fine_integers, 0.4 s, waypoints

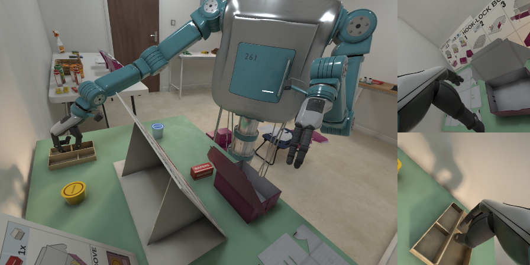R 553 -532 32, 1 0 -100, 83 -55 1, 10, tips 15 29 124, 15 64 126, 7 44 75. L 401 165 212, 9 5 -99, -99 11 -8, 96, tips 15 12 123, 21 -106 124, 4 -106 125. Base. Camera 860 74 465, -80 -31 -51, -42 90 10
55331,-53152,3153,27658,14817,202,961,1513,2924,12436,1521,6386,12562,656,4383,7469,40138,16515,21206,-20350,22621,-325,9600,1516,1198,12310,2120,-10566,12424,412,-10619,12530,0,0,0

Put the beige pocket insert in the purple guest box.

55329,-53119,1756,27643,14804,215,965,1505,2978,12436,1495,6382,12574,654,4375,7471,40132,16528,21250,-20348,22621,-328,9600,1514,1198,12310,2122,-10566,12424,411,-10619,12530,-9,37,-4
